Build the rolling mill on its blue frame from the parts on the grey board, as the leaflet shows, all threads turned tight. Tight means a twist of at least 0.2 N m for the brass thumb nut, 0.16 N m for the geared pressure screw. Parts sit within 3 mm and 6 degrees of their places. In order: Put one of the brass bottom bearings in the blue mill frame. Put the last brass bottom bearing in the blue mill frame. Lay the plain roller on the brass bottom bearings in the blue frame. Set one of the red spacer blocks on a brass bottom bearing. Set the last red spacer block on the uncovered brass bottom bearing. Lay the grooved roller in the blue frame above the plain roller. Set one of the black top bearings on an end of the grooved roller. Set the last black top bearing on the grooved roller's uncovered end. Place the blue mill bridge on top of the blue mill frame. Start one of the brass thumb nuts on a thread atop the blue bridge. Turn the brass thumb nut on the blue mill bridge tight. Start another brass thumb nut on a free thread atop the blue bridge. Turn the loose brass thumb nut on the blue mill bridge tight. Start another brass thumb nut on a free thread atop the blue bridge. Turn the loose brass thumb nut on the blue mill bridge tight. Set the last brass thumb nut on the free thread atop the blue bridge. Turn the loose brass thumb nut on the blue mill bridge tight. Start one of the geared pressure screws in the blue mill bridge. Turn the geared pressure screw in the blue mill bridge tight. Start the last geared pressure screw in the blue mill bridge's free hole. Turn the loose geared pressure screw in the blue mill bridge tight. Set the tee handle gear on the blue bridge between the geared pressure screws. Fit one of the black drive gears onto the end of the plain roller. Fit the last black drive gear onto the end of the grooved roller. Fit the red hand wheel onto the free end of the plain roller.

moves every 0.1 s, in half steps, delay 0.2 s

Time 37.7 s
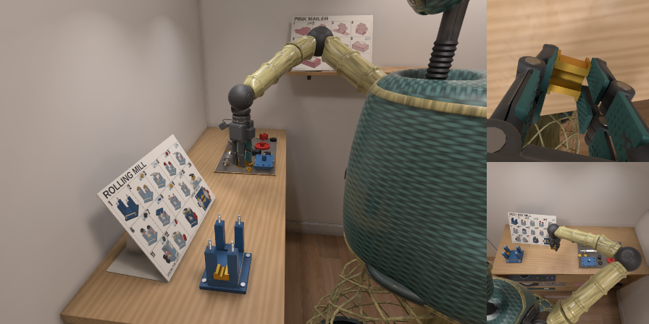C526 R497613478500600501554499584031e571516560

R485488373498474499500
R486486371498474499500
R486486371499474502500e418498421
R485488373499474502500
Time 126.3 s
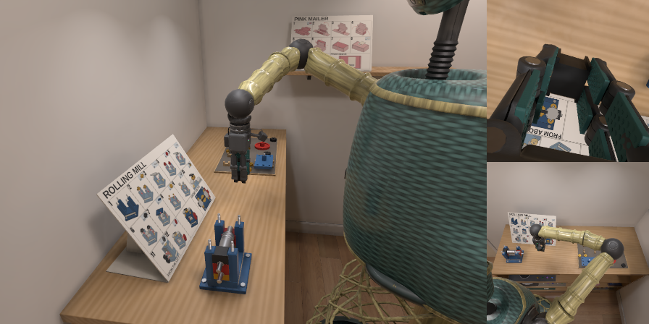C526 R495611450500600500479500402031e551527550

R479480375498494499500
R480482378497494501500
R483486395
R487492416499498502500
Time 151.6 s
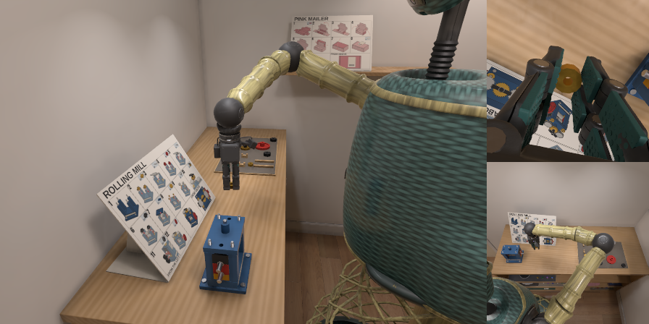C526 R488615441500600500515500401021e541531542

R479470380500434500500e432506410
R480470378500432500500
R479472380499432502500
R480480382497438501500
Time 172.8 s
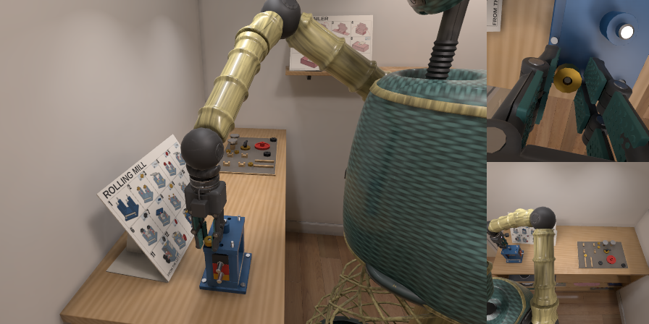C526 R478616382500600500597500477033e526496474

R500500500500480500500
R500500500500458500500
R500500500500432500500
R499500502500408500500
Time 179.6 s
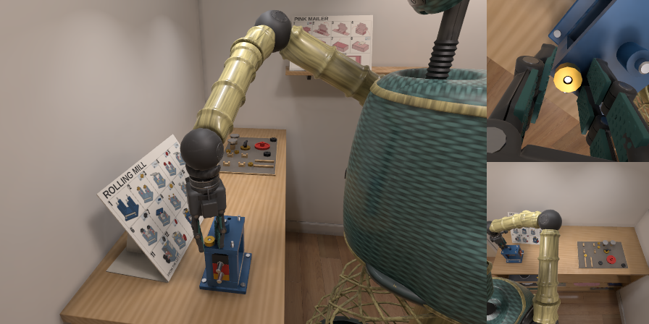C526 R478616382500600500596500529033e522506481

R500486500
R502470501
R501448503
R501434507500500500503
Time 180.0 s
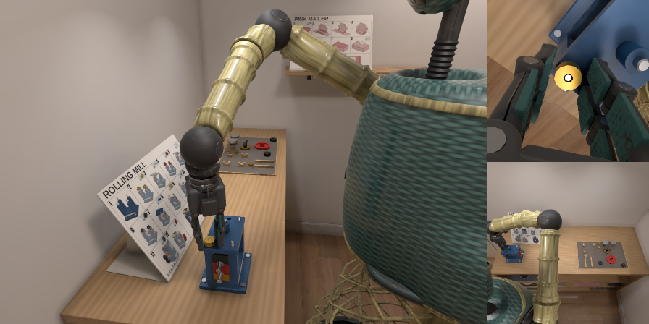C526 R478613382500600500596500529033e523504482

R501448525500498500500
R503472546500492500500
R504496575500480500500
R507512603500468500500
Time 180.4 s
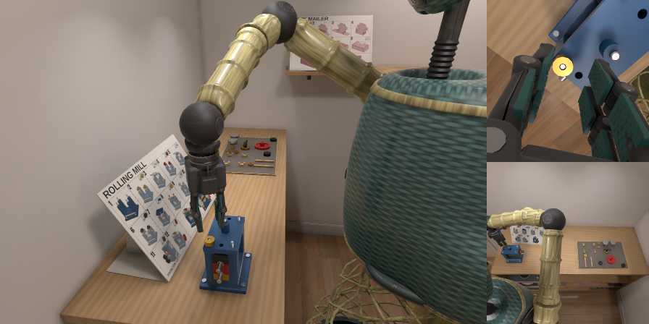C526 R479603387500600500595500531036e527500488

R508518619500458500500
R508518623501452498500
R507518625501450498500e537540615
R506518627500448500500e544544614
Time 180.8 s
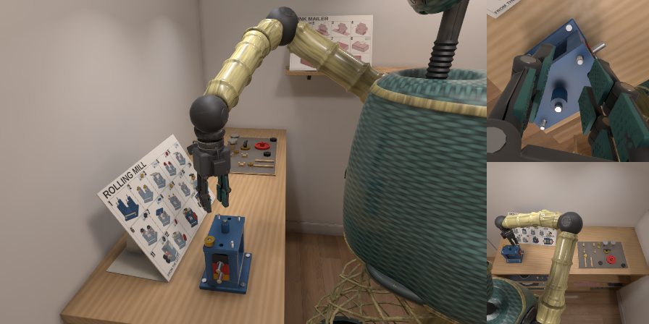C526 R480606412500600500581500558036e533505511

R508518628502448501500e551540608
R509518626503450499500
R507518625503450499500
R507520625502448501500
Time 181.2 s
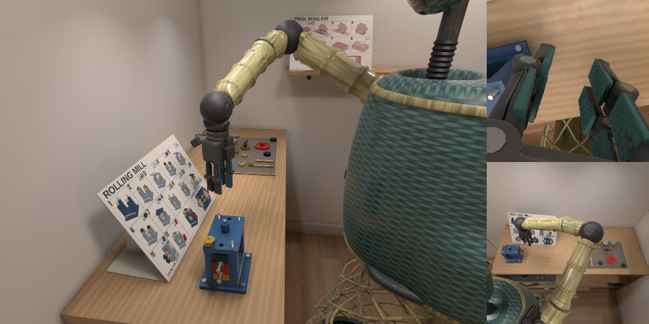C526 R482610443500600500549500587036e544514536

R507518625500450500500
R509518626501450498500
R506518627503448499500e571542574
R507520625502448501500e574544568
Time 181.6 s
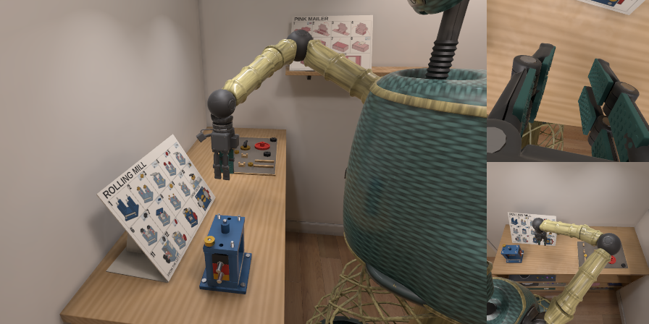C526 R483614468500600499517501599036e560522555

R507518625502450501500e575538562
R508518623502450501500e572536554
R507518625502448501500
R507518625503448499500
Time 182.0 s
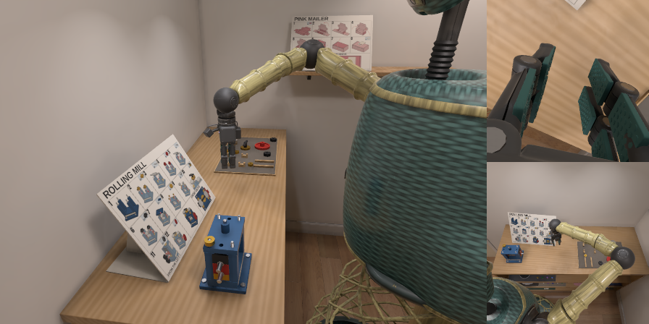C526 R485618496500600500478500597036e576532570

R507518625501450498500
R507520625500450500500
R505518624502448501500e559536530
R507518625502448501500
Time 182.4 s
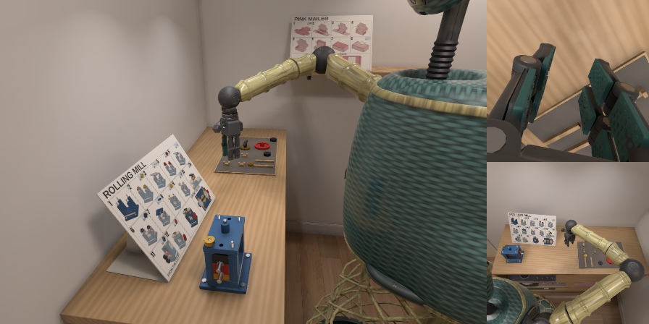C526 R486623524500600499442501582036e591539578

R507520625502448501500
R505518624502448501500
R506518622503448499500
R508518623503450499500
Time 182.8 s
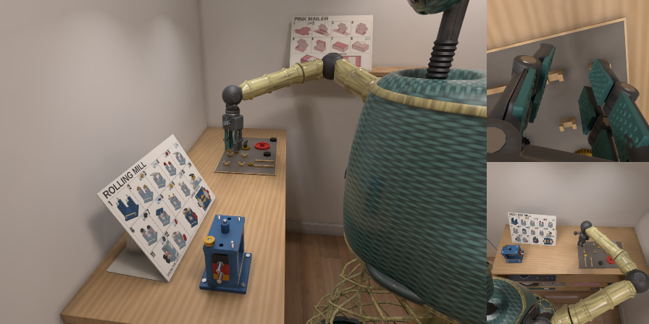C526 R488627552500600499415500553036e602545583

R505518624502452501500
R505518620502458501500e521524508
R505516602502472501500e513524506
R504516581502488501500
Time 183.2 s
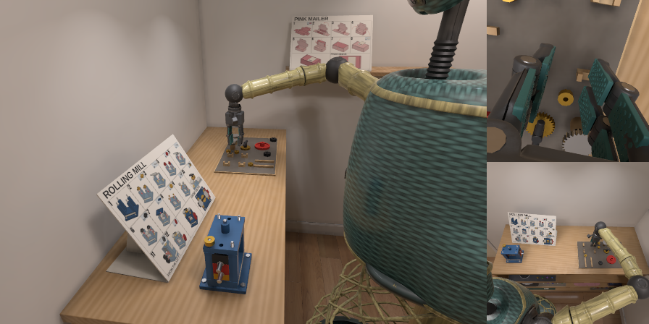C526 R490631579500600499402500520036e608550585

R502518547
R500520520
R496512503
hold
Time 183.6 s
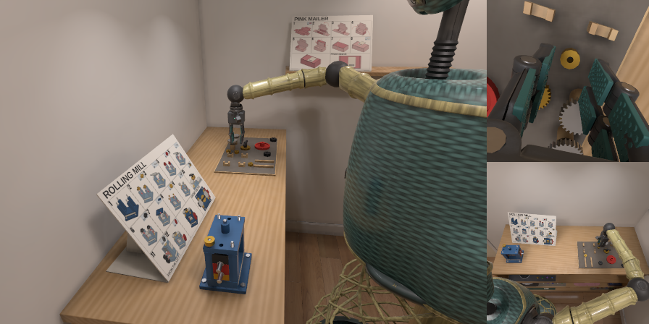C526 R491636592500600499401500514036e609554586

hold
hold
hold
hold
R499498497
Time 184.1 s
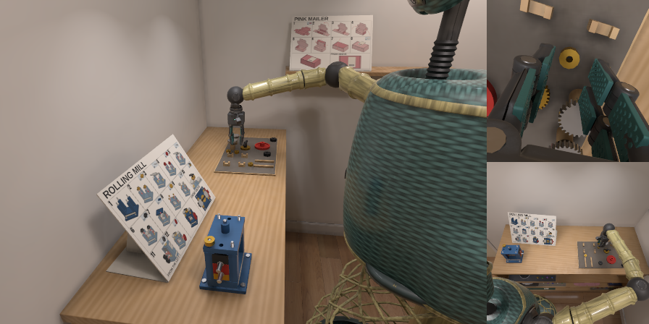C526 R490636592500600500401500515036e608554586

hold
R499498497
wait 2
R498506499500498500496
R498518499500496500500
R499534497
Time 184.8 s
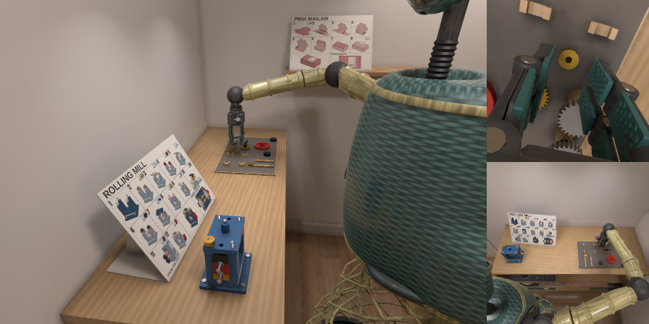C526 R490636592500600500401500514032e608554586

R499546497500498500500
R498548499
R500540500
R501530498
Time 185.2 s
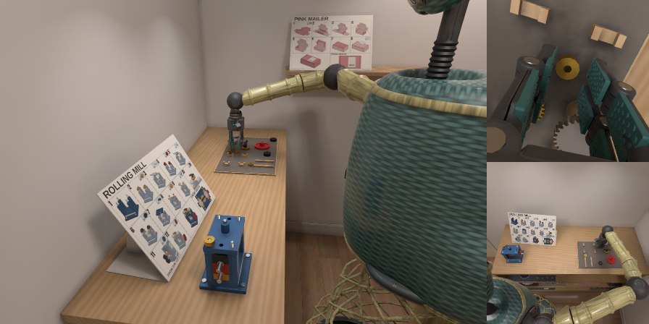C526 R490647592500600500401500512032e606558586

R499518497
hold
R499500497
R501498498500500500481
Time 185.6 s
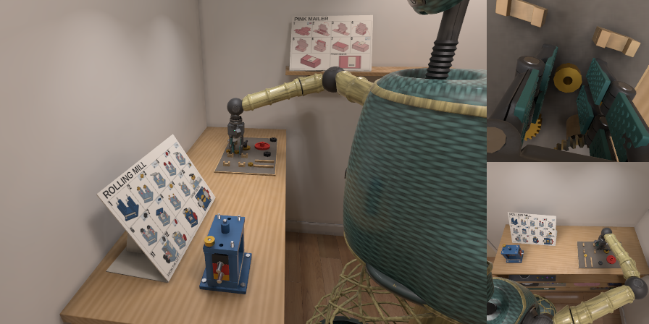C526 R490650592500600500401500512032e606559586

hold
hold
hold
hold
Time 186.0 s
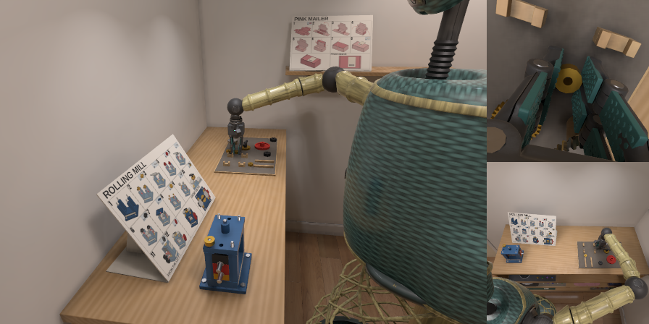C526 R490650591500600500401500512021e606559586

hold
R499486497500500500490
R499470497
R500446500
R499428497
R500426487501498498500
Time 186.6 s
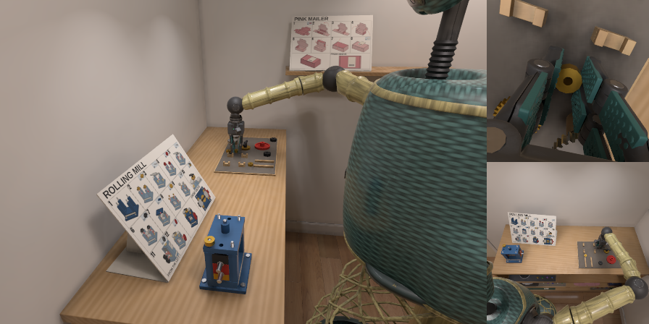C526 R490644591500600500401500512021e607557586

R501436474501496498500e507480499
R501458447500488500500
R501476419500480500500
R499484394500466500500
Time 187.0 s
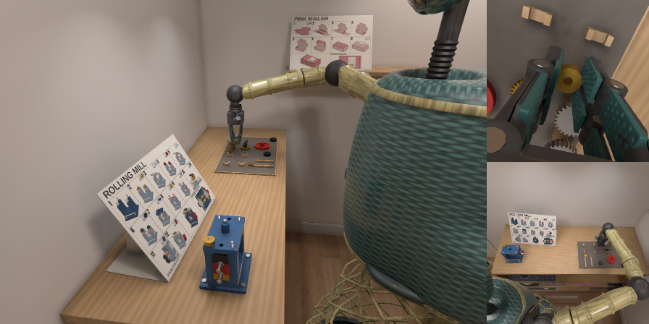C526 R490631585500600500400500508021e609552586

R499484380500452500500
R500482374498446499500
R500482374498446499500
R500484374499446497500e469492492
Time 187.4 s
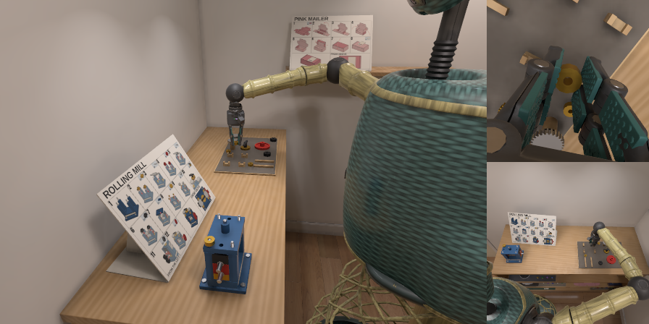C526 R490627560499600501403500475021e607548585

R500484374499444497500
R500484374498444499500
R500484374500446500500
R500482374500446500500
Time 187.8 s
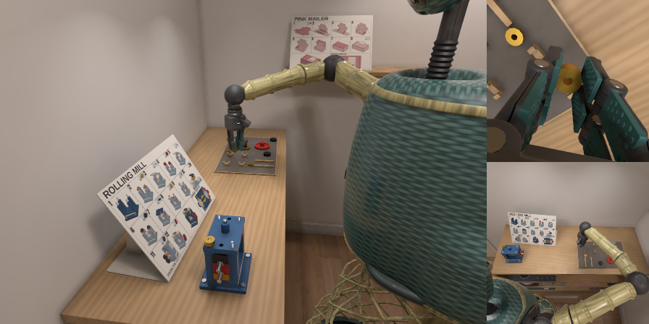C526 R490624536500600501419501442021e599545582

R498482373498446499500e441492479
R499484376498446499500
R499486376498446499500
R500484374498446499500
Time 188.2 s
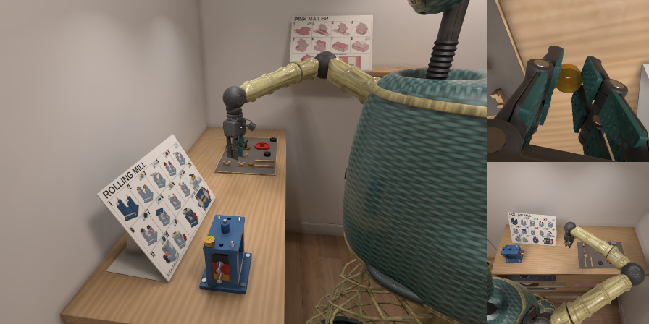C526 R491620505500600501453501412021e585542577

R500482374498446499500
R499482376499446502500e424492455
R502484375499446502500e420494449
R502484375498446499500e418494444
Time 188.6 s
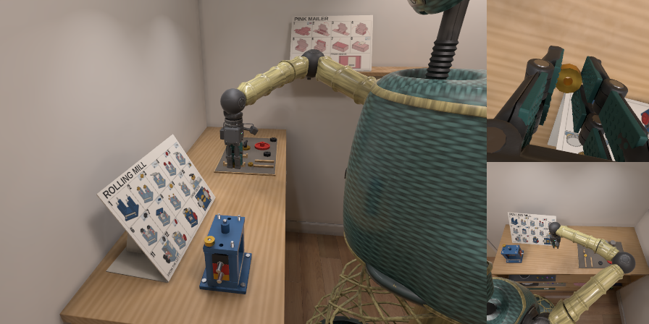C526 R491617481500600501488501401021e569539568

R499482376498446499500e417492437
R499482376500446500500e417494432
R501482377500446500500
R501482377498448499500
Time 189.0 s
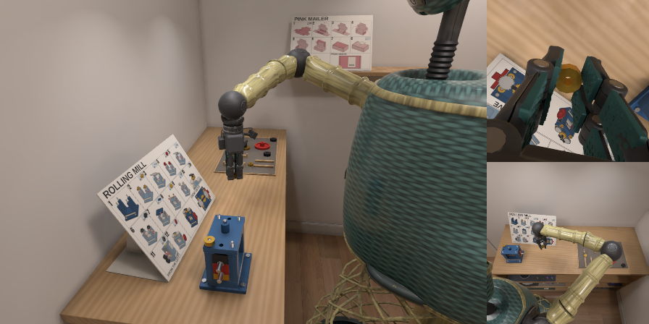C526 R491612450500600501534501406021e550537554

R501482377498448499500
R501482377500446500500
R502480375499446502500
R501478377497446501500
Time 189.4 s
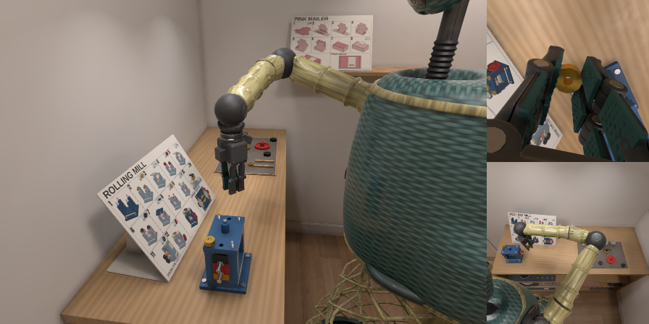C526 R491609423501600501569500428021e533535534

R500480378498448499500
R501486381500454500500
R501494385499464502500
R500506407499480502500
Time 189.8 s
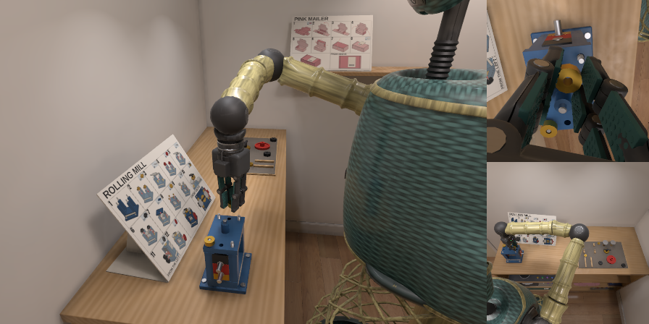C526 R492604396501600501592500460021e520535512

R500514434497492501500
R501520465
R500524487
R499516497
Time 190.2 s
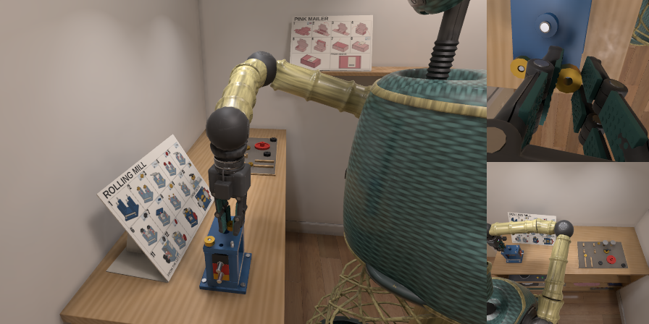C526 R492606380500600500595500469021e514536498

hold
hold
hold
hold
R501500503
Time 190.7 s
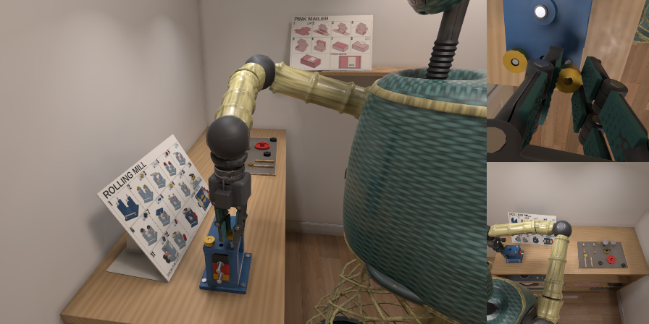C526 R492609380500600500595500469021e513538498

R503502504
hold
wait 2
R500506500
R499512502
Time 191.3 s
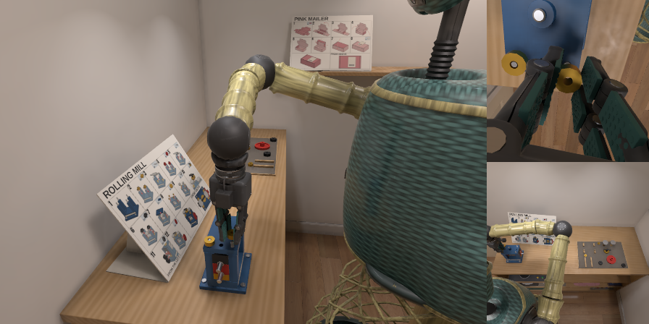C526 R492610380500600500595500469021e513538498

R498514499
R500514496
R500514496
R500514500
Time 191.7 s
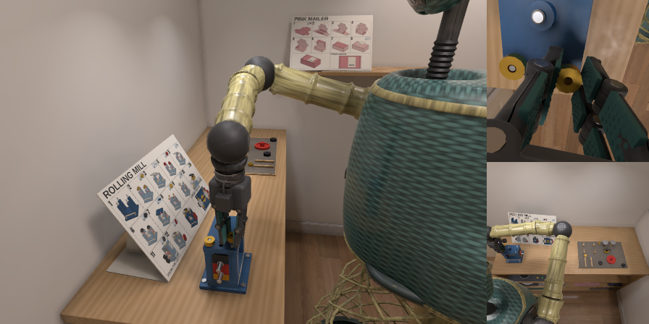C526 R492613380500600500595500469021e513539498

R500512500
R500510500
hold
hold
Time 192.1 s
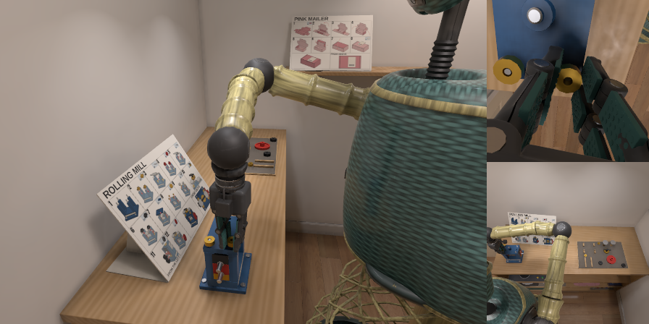C526 R492615380500600500595500469021e512541498

R500502500500522500500
R500502500500548500500
R500502500500572500500
R500502500500590500500
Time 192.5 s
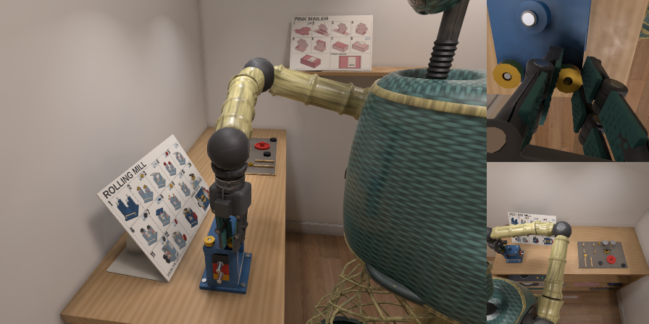C526 R492615380500600500585500447021e513539498

R500502500500600500500
R500502500501602498500
R500502500501602498500
R500502500500604500500
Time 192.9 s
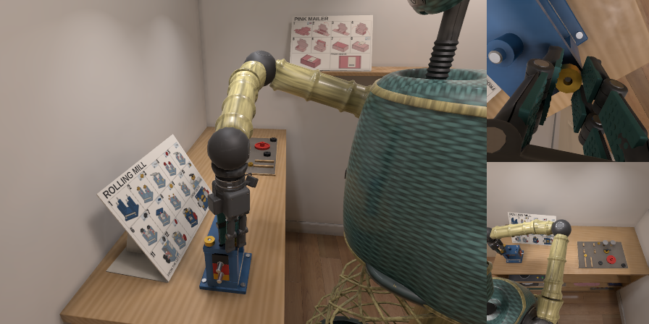C526 R492615380500600500535500406021e514533496

R500502500500604500500
R501502498500604500500
R501502498500606500500
R501502498500606500500
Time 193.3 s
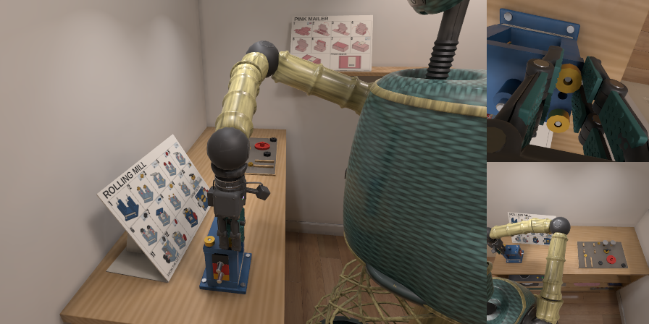C526 R492615380500600500448500414021e516525494

R501500498500606500500
R501500498500604500500
R501500498500604500500
R501500498500606500500e520448472
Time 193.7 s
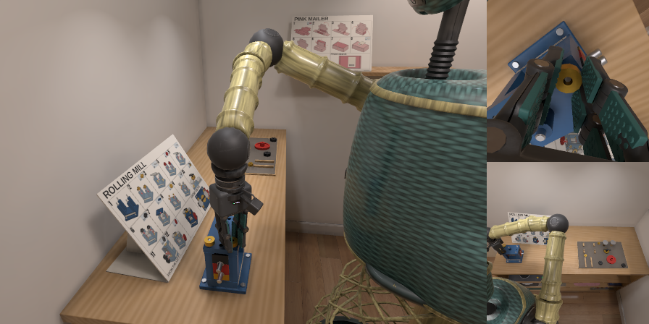C526 R492615380500600500405500468021e519516490

R501500498500604500500
R501500498500604500500
R501500498500606500500e524444463
R501500498500606500500
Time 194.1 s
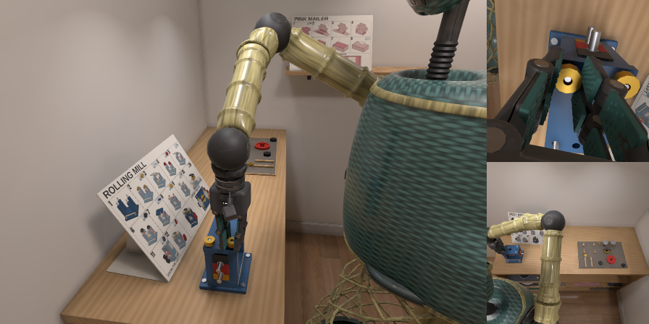C526 R492616380500600500416500555021e523505484

R501500498500604500500e528442454
R501500498500604500500
R501500498500600500500e517472473
R501500498500592500500e506494492
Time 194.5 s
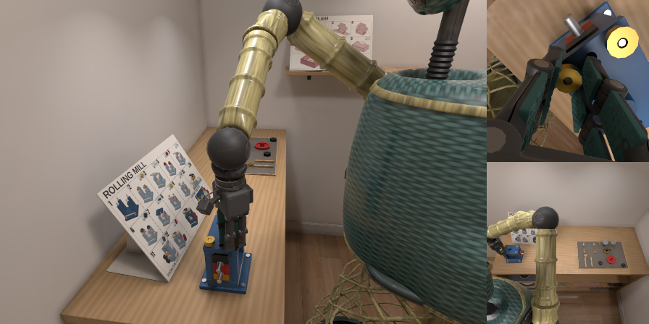C526 R492616380500600500481500598021e529492474

R501500498500588500500e502498496
R501500498500588500500e496502503
R501500498500588500500e499500502
R501500498500586500500e500500500
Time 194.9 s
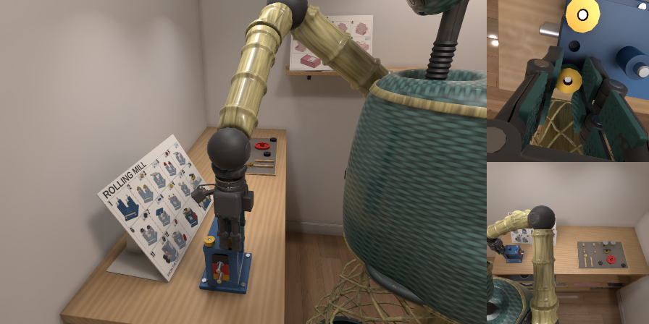C526 R492616380500600500539500592021e530491473

R501500498500586500500e498504504
R501500498500588500500e501498498
R501500498500588500500e499500502
R501498498500582500500e500498500
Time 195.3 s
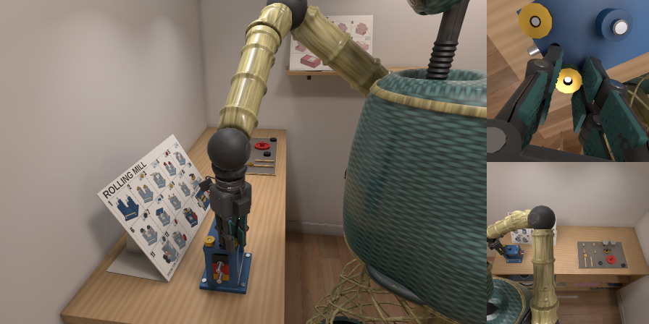C526 R492616380500600500591500540021e530491473

R501498498500570500500e502496496
R501498498500552500500e499500502
R501498498500526500500
hold
